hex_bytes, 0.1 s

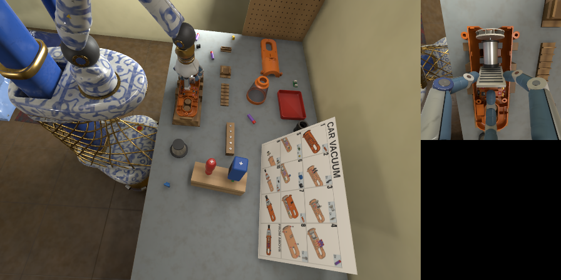R -29 712 614, 5 99 15, 84 4 -55, 42, tips 0 -32 146, 29 16 146, -18 10 143. Base. Camera 1582, 8 90 44, 100 -8 0

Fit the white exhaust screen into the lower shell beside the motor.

7F381281080D85080AD06800800800800800800800800800800800800
